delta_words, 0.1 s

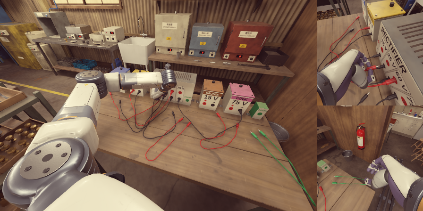R 522 242 107, 4 86 50, 100 0 -9, 22, tips 15 29 124, 21 65 126, 4 65 125, -12 66 122, -28 68 109. L 24 457 614, 37 83 41, 92 -29 -25, 1, tips 17 -34 106, 18 -56 108, 7 -45 63, -10 -42 56, -22 -42 51. Base. Head 39 41. Camera 544, 0 66 75, 100 0 0

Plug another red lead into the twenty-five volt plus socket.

R right 0 close 1t500500500i500500500m500500500r500500500l500500500 L right 2 away 8 tipnear 1 close 1t501494497i502508496m500500500r500500500l500500500 B500500500
